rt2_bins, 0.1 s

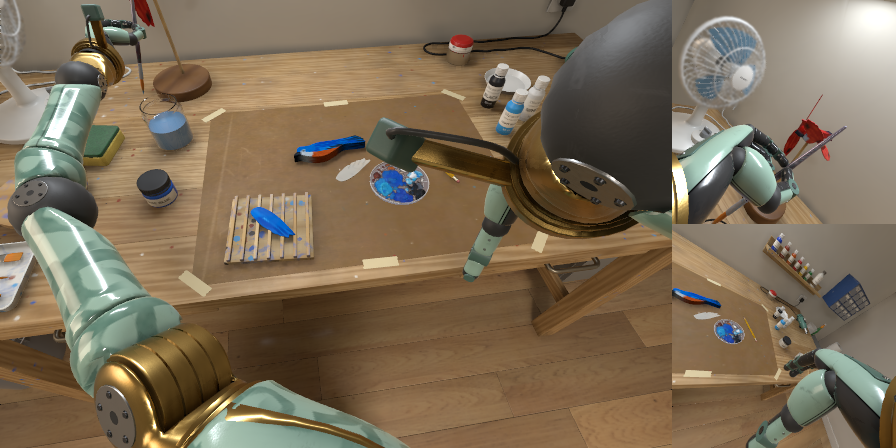R 327 38 261, 0 0 -100, 100 0 0, 81, tips 13 -10 103, 18 89 104, 3 90 105. L 404 701 224, 98 14 -15, 14 -99 -1, 0, tips 14 -31 90, 16 -46 92, 5 -36 56. Camera 113 49 492, 47 35 -81, 60 -80 0

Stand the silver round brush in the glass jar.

0 128 128 128 128 128 128 0 128 128 128 128 128 128 128 128 128 128 128 127 128 128 128 255 128 128 128 128 128 128 128 128 128
